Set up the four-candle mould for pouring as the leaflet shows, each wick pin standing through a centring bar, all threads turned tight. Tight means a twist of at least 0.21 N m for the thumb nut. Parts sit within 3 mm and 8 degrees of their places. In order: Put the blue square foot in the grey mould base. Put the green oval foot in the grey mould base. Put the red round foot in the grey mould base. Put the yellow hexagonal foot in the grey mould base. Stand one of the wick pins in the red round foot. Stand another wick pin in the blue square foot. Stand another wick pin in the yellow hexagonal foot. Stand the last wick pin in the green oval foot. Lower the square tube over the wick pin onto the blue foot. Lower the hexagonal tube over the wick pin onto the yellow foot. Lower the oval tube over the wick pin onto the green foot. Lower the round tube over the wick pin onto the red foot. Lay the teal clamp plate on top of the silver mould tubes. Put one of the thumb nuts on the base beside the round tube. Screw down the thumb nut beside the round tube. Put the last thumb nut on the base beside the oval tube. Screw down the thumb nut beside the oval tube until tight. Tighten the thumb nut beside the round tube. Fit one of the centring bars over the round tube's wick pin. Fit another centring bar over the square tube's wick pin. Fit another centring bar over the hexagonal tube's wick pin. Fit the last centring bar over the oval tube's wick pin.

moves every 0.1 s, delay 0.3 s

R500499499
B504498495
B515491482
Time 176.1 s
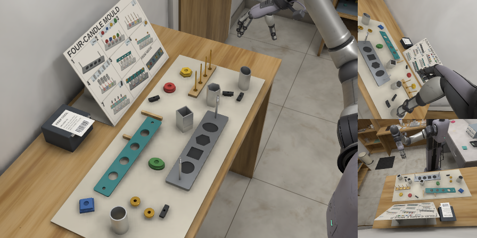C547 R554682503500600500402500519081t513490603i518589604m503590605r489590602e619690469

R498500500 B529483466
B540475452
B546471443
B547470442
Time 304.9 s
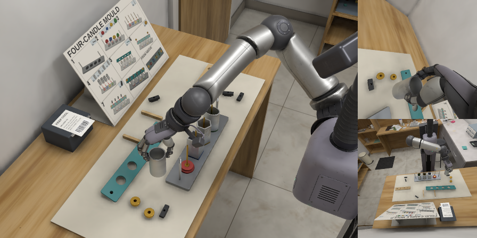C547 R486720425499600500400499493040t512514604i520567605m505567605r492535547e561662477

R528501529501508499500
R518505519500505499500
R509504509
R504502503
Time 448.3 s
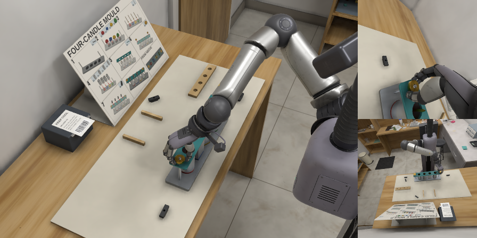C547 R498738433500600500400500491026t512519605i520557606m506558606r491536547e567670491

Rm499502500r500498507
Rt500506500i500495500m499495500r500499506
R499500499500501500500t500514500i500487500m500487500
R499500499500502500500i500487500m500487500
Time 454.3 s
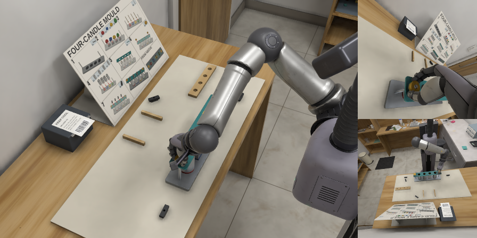C547 R498738433500600500452500588021t510522604i521554604m506558605r492535547e552665468

hold
hold
R502499501500498500500t507517495i498494498m498491497
R502499501500496500500t499500500i499500500m500499500r500499500
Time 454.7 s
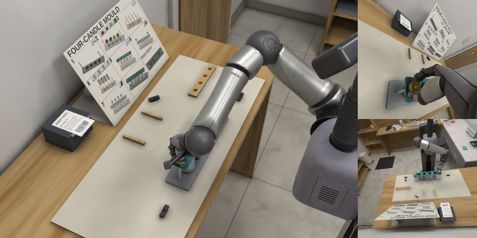C547 R498738433500600500461500592021t509523604i521554604m507558605r492536547e552666466

R503499502500496500500t500499500i500502500m500501500
R503499501t500498500i500503500m500503500
Rt500498500i500503500m500504500
Rt500493500i500507501m500506500r500499502
Rt502494500i500508501m499503500r500499504
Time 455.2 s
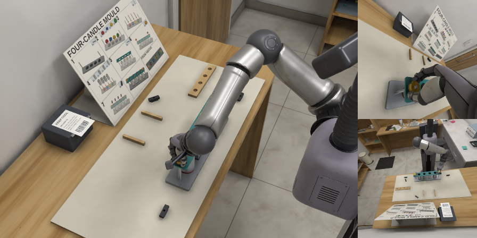C547 R498738433500600500457500590025t509520604i520555605m507559606r492536547e552665466

Rt503496500i500505500r500499506
Rt502500500
R500500500500496500500t502502500i499499500m499499500r500499505e500502504
R500500500500476500500t501507499i499497500m499497499r500500502e508500518
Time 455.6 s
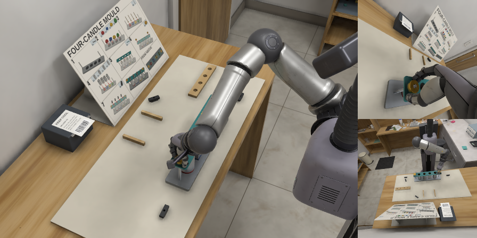C547 R498738433500600500457500590038t510514604i521564606m507565606r492535550e552665467

R500500500500452500500t501502500i500498500m499498500r500500502
R501499499500435500500t501505500i500498500m500497500r500501500e528502548
R502498499500428500500t500499500i500500501m500499500r500500501
R502499499500427500500t500499500i500501500
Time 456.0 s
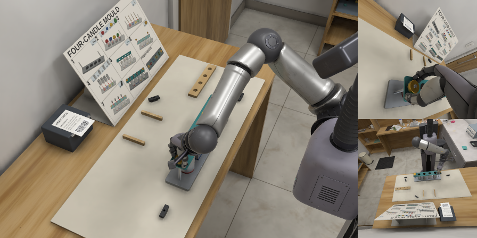C547 R498738433500600500451500587035t512516604i520563605m506564605r492534555e553665468

R501499499500427501500m500501500e531522549
R501499499500433501500
R500499500499440501500e516528531
R500499500499446501500i500499500
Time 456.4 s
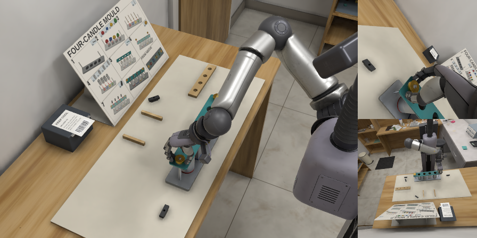C547 R498738433501600500403501525031t513518604i520562606m505561605r492534556e563667485

R499499500499448501500e500542520
R499499499499447501500
R500500500500442500500
R500500500500437500500e474541493
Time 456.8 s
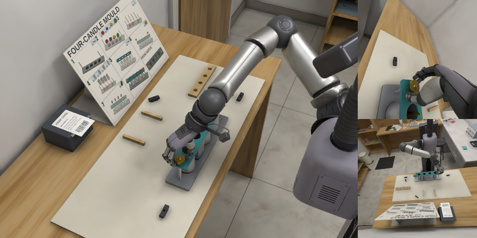C547 R499738433501600500416501446033t513517604i520562605m505562605r492534556e569679498

R500500499500431500500
R500499498499428500500
R500499498499426500500e456518458
R501499498499427500500
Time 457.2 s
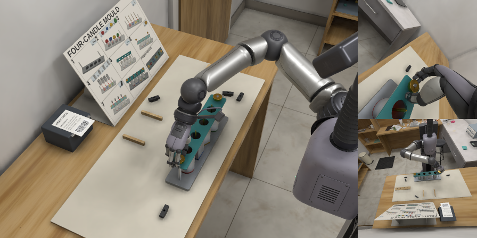C547 R499738434501600501459501409033t513517604i520562605m505562605r492534556e565690499

R501500498500443500500
R501499498500467500500
hold
hold
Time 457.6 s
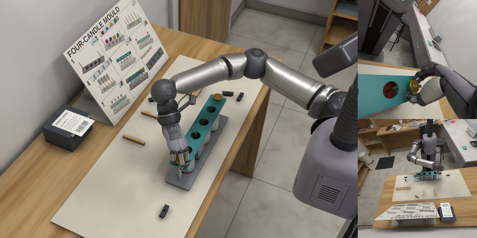C547 R498738433500600500542500409033t513517604i520562605m505562605r492534556e551698487

hold
Rt500501500i500499500m500498500
R500500499501502501500t500509500i500490500m500490500
Rt500511500i500488500m500488500
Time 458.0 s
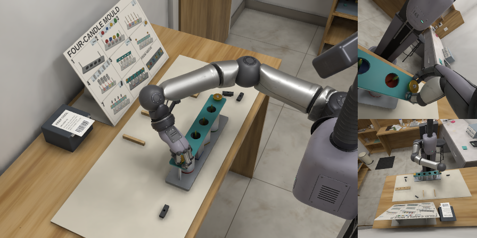C547 R499738433500600499566499425033t513517604i520562605m505562605r492534556e547698481

R500499500500503500500t500504500i500496500m500497500
R500500500500503500500t501511497i499498498m500497497r500500498
R500500500500504500500t502523491i498493496m499492494
R500500500500508500500t503530487i498487495m499487493r500500497
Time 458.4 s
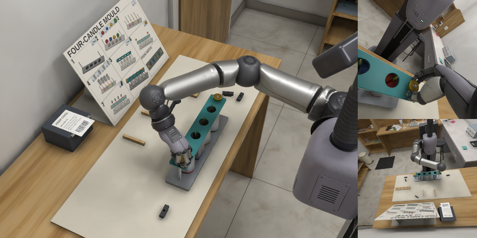C547 R499738433500600500565500424024t513520605i521556606m505556606r492534556e547697481

R501499499500512500500t503528488
R501498498500516500500t503529488i498484495m500484494r500500498
R501498498500517500500r500500498
R501499498500517500500t504526490i497486496m500486495r500500498e510501513
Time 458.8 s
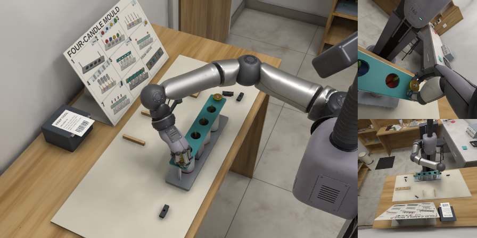C547 R498738434500600500562500421022t513523604i520557605m505558604r492534554e547697482

R500499498500517500500t506529488i497486496m499484494r500500498
R500499498500517500500t508529488r500500498
R500499498500518500500r500500498
R500499498500518500500t510529488i497486495r500501498
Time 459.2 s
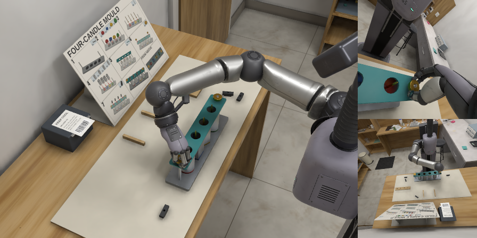C547 R499738434500600500543500410021t509523604i521555605m506558605r492534551e551697487

R499499498500518500500
R499499498500518501500t513529488r500501499e510499511
R499499498500517501500
R499499498500512501500t516530488m499483493r500501499
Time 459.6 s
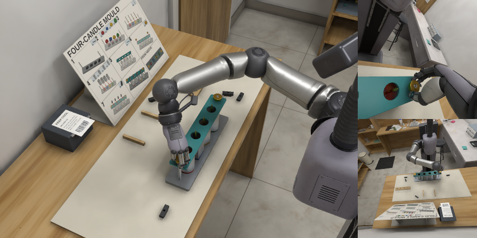C547 R499738434500600500527500404020t507523603i521554605m505557605r492534549e554697490

R499499498500507500500
Rt518530487
hold
Rt520531486i496487495
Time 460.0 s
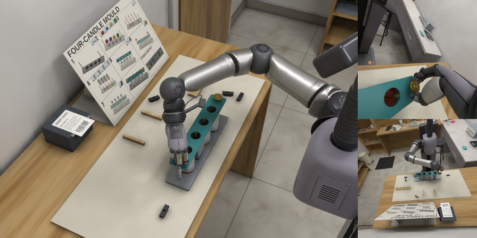C547 R499738433500600500509500400020t504523603i522553605m505557605r492535548e557696494

Rt513524492i497490496m500487495
R498499499500498500500t506508499i499497499m500495499
R498499499500496500500t500499500i500501500m500501500
Rt500498500i500503500m500502500
Rt501497500i500503500m500503500
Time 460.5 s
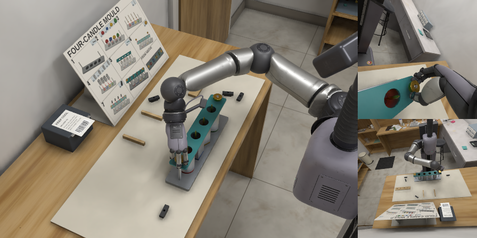C547 R499738433500600499508499400020t504523603i522553604m505558605r492536547e557696494

Rt501496500i500503500m500504500
Rt504493501i499508501m500505500r500499504
Rt506495501i498507501m500503500
Rt506497501r500499505
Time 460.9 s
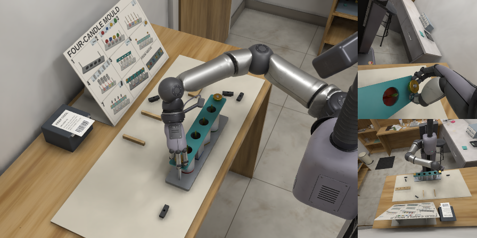C547 R498738433500600499511499401027t504519603i523557605m505561606r492536547e557696493

Rt504499500i498501500r500499504
R501497498t503497500i499503500m501503500r500499504
R500489497t502492500i499508500m501508500
R499479494501502500500
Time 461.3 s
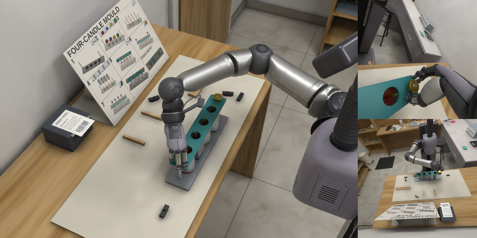C547 R498738433500600499511499401037t510514604i521564606m505564606r492535552e557696493

R495476487501506500500
R492479478500512500500
R487493466500518500500e491492488
R483508457500523500500e488496485
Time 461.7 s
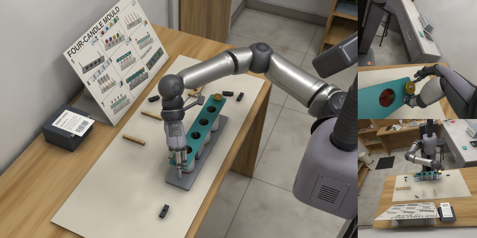C547 R498734433500600500510500400051t513508604i520571606m506571606r492534555e557695492

R482528453500525500500e485501482
R483542454500525501500e484505481
R485549460500522501500
R488548467500518501500
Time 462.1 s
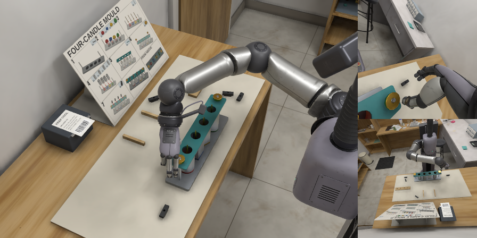C547 R492734419501600500484500401053t513507604i520572606m506572606r492534555e552691487

R492542478499512501500
R496533487499507501500
R499520494
hold
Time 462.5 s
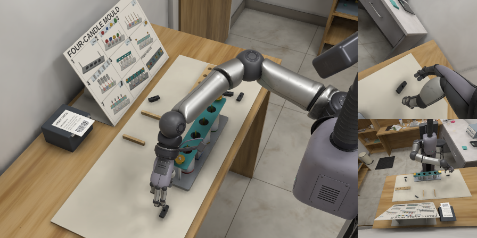C547 R488748408501600500464501407053t513507604i520572606m506572606r492534555e548693482

R500503499
hold
hold
R501506499
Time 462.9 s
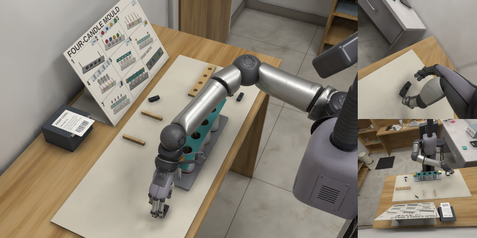C547 R487755406500600500460499408053t513507604i520572606m506572606r492534555e546695479

R501513499
R501517500
R501517500
R501511500
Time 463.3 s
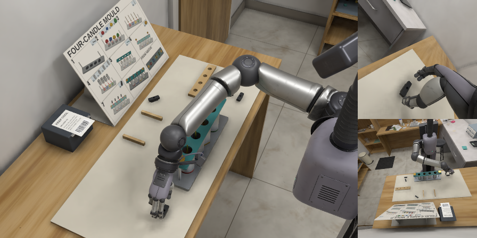C547 R487756406500600499460499408053t513507604i520572606m506572606r492534555e546696479

hold
hold
hold
Rt500505500i500497500m500496500
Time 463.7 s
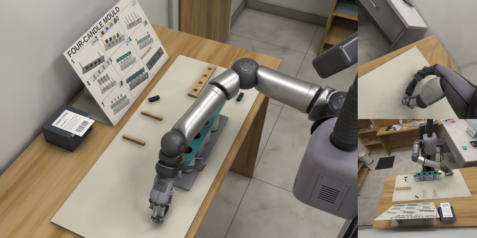C547 R487762406500600499460499408053t513507604i520572606m506572606r492534555e545698479

Rt500511500i500489500m500489500
Rt500503500i500492500m500492500
Rt500505499i500499499m500498499
Rt500510499i500499500m500497499r500500498
Rt501514498i500497499m499495498
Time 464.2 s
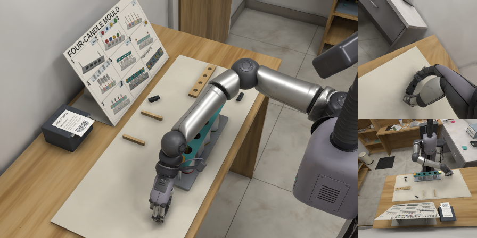C547 R487762406500600499460499408040t513513605i520565606m506565606r492534555e545698479

R500498499t501511499r500500497
R501488501501502500500i500494499m500492498
R502476503501505500500t500510498r500500498e506484506
R505464511500514500500t500508499i499496500m500494499r500500498e513469512
